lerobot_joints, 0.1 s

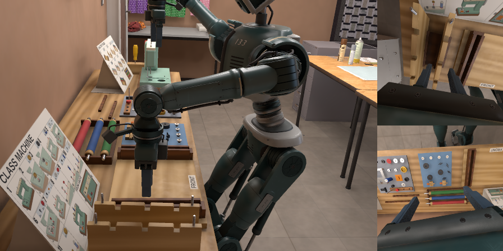R joints 141 49 -111 112 -53 97 -122, 360 -209 409, 0 0 -100, 0 100 0, 110. L joints 111 61 -125 71 -75 79 -8, 499 488 188, -1 0 -100, -23 -97 0, 40. Torso joints 391. Base. Camera 625 1256 651, -25 -89 -37, -97 25 5
{"right_j1.pos": 141.2, "right_j2.pos": 49.5, "right_j3.pos": -110.9, "right_j4.pos": 111.6, "right_j5.pos": -53.4, "right_j6.pos": 96.9, "right_j7.pos": -121.8, "right_grip.pos": 100, "left_j1.pos": 110.8, "left_j2.pos": 61.4, "left_j3.pos": -124.8, "left_j4.pos": 70.9, "left_j5.pos": -75.3, "left_j6.pos": 78.7, "left_j7.pos": -8.2, "left_grip.pos": 37, "t1.pos": 390.5, "forward.pos": 0.0, "left.pos": 0.0, "turn_left.pos": 0.0}

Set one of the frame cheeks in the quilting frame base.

{"right_j1.pos": 141.2, "right_j2.pos": 49.5, "right_j3.pos": -110.9, "right_j4.pos": 111.6, "right_j5.pos": -53.3, "right_j6.pos": 96.9, "right_j7.pos": -121.8, "right_grip.pos": 100, "left_j1.pos": 108.0, "left_j2.pos": 61.7, "left_j3.pos": -124.9, "left_j4.pos": 71.4, "left_j5.pos": -75.7, "left_j6.pos": 75.3, "left_j7.pos": -7.6, "left_grip.pos": 37, "t1.pos": 390.5, "forward.pos": -0.3, "left.pos": -0.2, "turn_left.pos": 0.0}
